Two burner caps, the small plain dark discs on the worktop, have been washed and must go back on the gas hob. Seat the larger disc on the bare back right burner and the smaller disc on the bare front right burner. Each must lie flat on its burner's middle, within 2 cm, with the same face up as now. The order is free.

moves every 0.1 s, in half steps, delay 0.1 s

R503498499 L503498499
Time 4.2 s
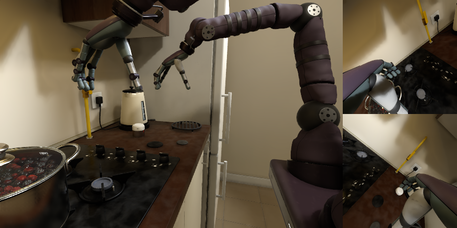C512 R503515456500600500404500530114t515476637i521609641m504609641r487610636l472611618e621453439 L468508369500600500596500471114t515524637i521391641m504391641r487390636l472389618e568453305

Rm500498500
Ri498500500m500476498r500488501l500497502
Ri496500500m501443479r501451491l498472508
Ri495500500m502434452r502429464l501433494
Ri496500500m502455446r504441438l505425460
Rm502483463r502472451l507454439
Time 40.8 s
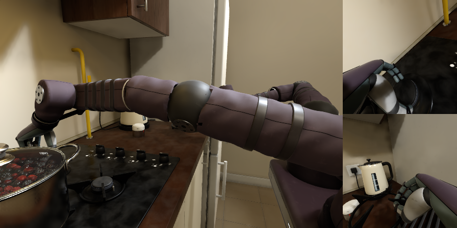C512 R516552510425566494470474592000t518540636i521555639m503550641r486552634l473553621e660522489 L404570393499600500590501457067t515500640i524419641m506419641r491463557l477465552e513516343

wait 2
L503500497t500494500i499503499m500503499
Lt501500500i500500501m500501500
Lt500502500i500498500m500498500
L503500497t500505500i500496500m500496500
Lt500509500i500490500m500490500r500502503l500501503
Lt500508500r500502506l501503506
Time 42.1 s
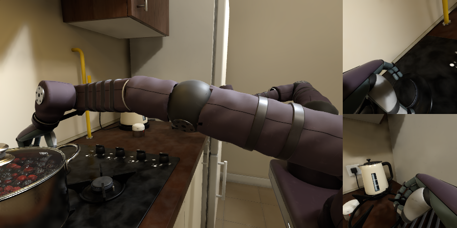C512 R516552510425566494470474592000t518540636i521555639m503550641r486552634l473553621e660522489 L404571392499600500591500458085t516508640i524408641m506408641r491466567l478468561e513516343

hold
L503492497501500503500
L503484497503500503500
L507470494503500508500e501456463
L510454493507500510500
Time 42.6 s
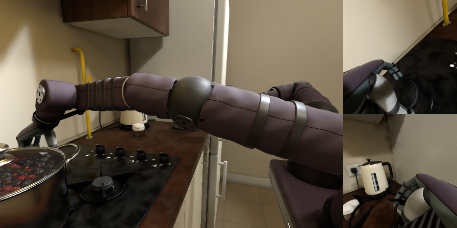C512 R516552510425566494470474592000t518540636i521555639m503550641r486552634l473553621e660522489 L404569393498600501590502457085t516508640i524408641m506408641r491467570l478468562e513514341

L527442493504500511500
L555436494
R493494486 L585434492
R477494463 L605434486502500501500
R455494434e443498520 L615436478
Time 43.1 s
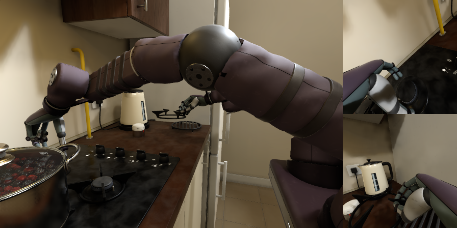C512 R516552509425566494470474592000t518540636i521555639m503550641r486552634l473553621e659522489 L413557392492600503590508458085t516508640i524408641m506408641r491467570l478468562e518495331

R436494408 L621440471
R426494392 L620444467
R420492385 L622448463500498496500
R419492382e374492522 L621450460498496495500
R417492382e366486514 L622452458498496495500
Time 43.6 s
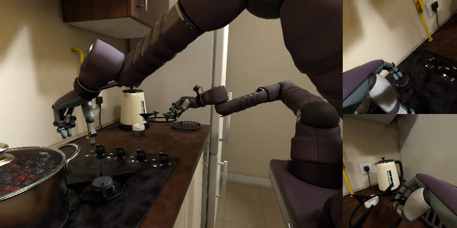C512 R501552489425566494470475592000t518540636i521555639m503550641r486552634l473553621e643522495 L437545386493600503591508458085t516508640i524408641m506408641r491467570l478468562e536470319

R417492382502498501500e362492508 L623450457498496495500
R417492382e358498499 L621450451498496495500
R418492380 L615448444498494495500
R418492380 L603446432
R417492382 L587442419497494497500
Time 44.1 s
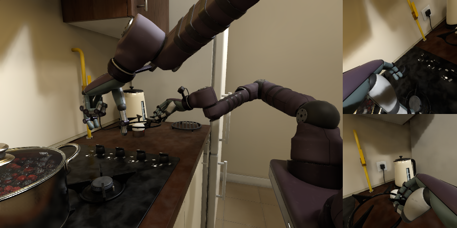C512 R484551465426567494469474591000t518540636i521555639m503550641r486552634l473553621e614521496 L462535376495600503592506462085t516508640i524408641m506408641r491467570l478468562e557457307

R414492384499500502500 L570440402497496497500
R410492389 L553438392498496495500
R406492392 L538438386498496495500
R403492395 L529438382498494495500
R403492395 L524440379
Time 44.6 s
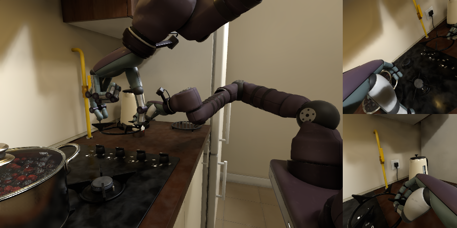C512 R464551442426567494469474591000t518540636i521555639m503550641r486552634l473553621e584521487 L475523355497600502594504465085t516508640i524408641m506408641r491467570l478468562e576453294

R402492396 L524440379497496497500
R402492396e392514409 L523440381497494497500
R401492398e398516401 L523444392497494497500
R401492398e406516396 L519452405498494495500
R403492399e411514385 L513466431
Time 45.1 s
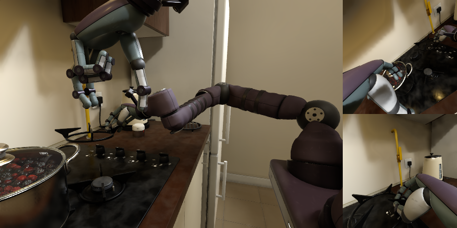C512 R443550420426567494469474591000t518540636i521555639m503550641r486552634l473553621e559523469 L479511331499600501595501469085t516508640i524408641m506408641r491467570l478468562e590453286

R403492399e420514381 L509480460
R408502403e430518378
R414522413e441528383
R434542433
R461554460
